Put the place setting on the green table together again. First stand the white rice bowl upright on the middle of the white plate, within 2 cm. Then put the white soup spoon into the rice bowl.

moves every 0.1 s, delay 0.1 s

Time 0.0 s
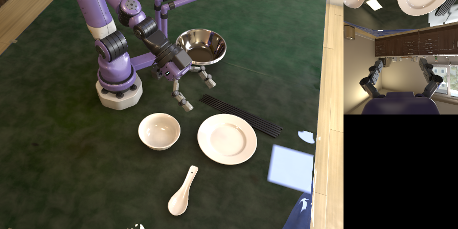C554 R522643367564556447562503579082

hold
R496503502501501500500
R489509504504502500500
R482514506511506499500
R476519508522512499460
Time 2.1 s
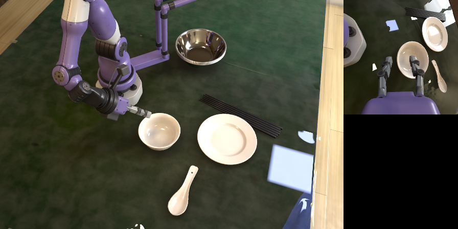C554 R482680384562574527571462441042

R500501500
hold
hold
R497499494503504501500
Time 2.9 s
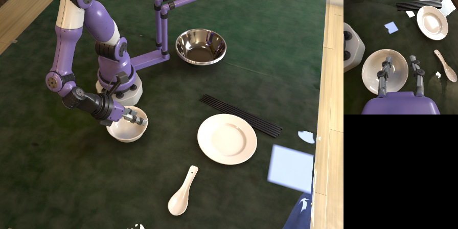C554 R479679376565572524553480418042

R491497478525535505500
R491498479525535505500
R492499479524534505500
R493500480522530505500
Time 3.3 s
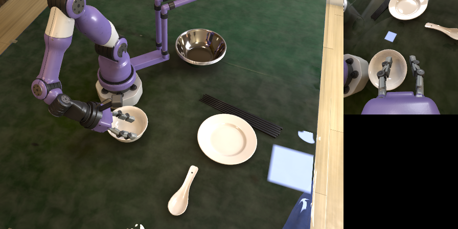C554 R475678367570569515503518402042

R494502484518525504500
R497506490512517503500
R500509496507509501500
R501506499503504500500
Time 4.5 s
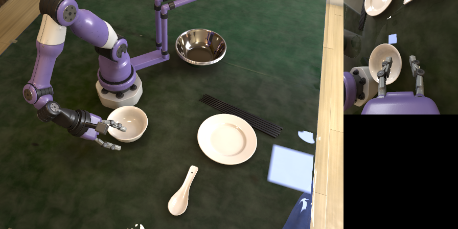C554 R467686366566574512475537411042

R503514506
R503508503500500500460
R501504501500500500460
R500502501500500500460
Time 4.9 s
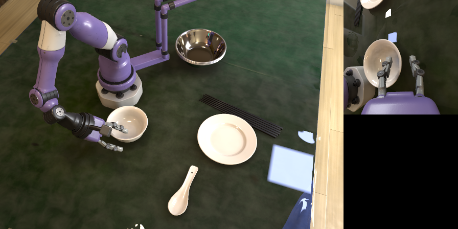C554 R468691367566574513475537411042

hold
hold
R500500500500500500462
hold
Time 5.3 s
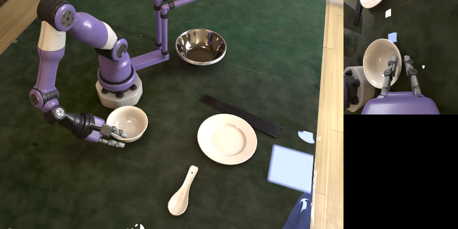C554 R468691368566574513475537411007

hold
hold
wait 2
R501493500
R505485499
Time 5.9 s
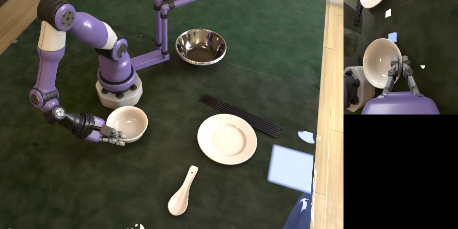C554 R468690367566574512475537410007

R518480498
R531478497
R541483496500501499500
R548490496500502499500
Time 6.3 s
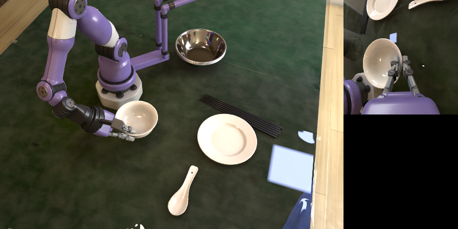C554 R480682366566574512475537411007

R550495495501503499500
R549497495501503499500
R549497495500502499500
R549497495500502499500
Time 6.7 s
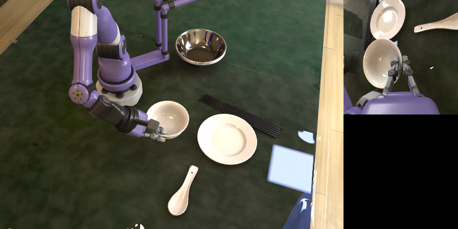C554 R503680364566574510472537412007

R550498495500503499500
R550498495500503499500
R549498495500503499500
R548499494500503499500
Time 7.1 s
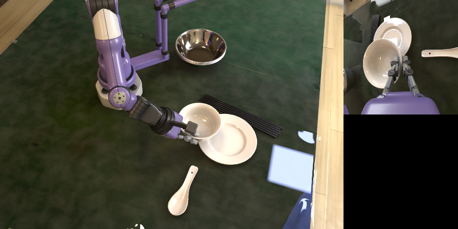C554 R525680362566575508468537413007

R542502495
R534504497500501499500
R522505498
R511506498
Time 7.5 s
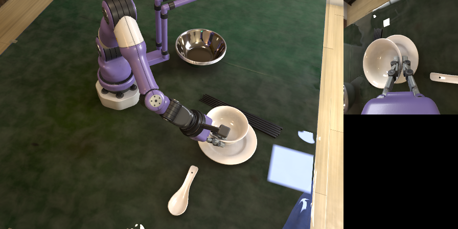C554 R540681361567574507467538414007

R504505498
hold
hold
hold
R500503500500501500500
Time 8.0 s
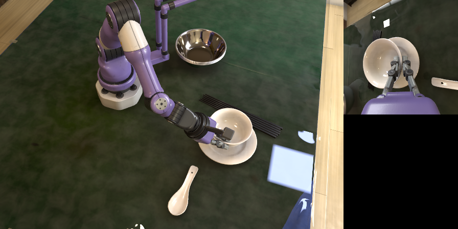C554 R541683361567574506467537414007

R500507500
R500512500
R500514500
R499510500
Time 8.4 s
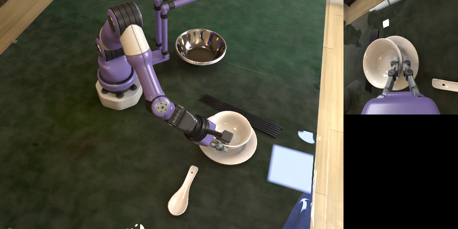C554 R541688361567574505466537414007

R499506500500500500535
R500503500
R500501500
hold
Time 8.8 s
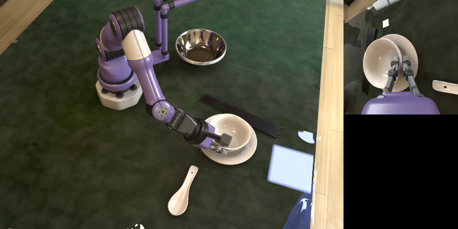C554 R541689361567574505466537414007

hold
hold
hold
hold
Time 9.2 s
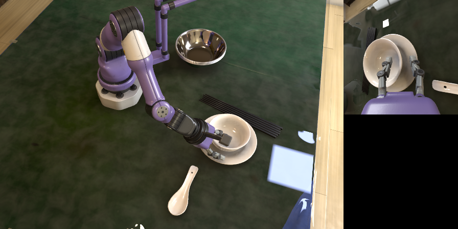C554 R541690361567574505466537414042

hold
R498492498
R495484496498498500500
R493480495489490502500
R492481494480481505500
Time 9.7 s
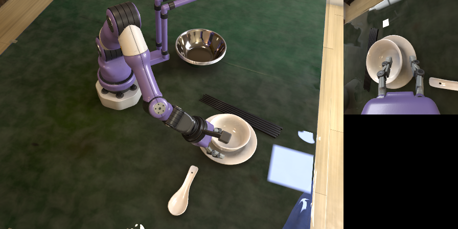C554 R539684359566575504471530409042

R493486494475475508500
R495492496473471509500
R495495497473469509500
R495496496473468510500
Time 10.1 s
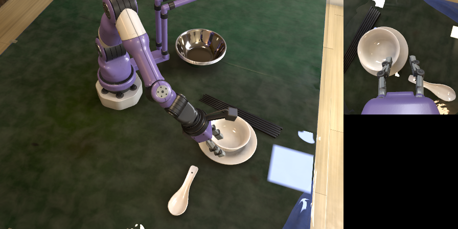C554 R536679357555583498512490401042

R495496496474468511500
R495496496475467511500
R494497496477467512500
R494498496478467513500
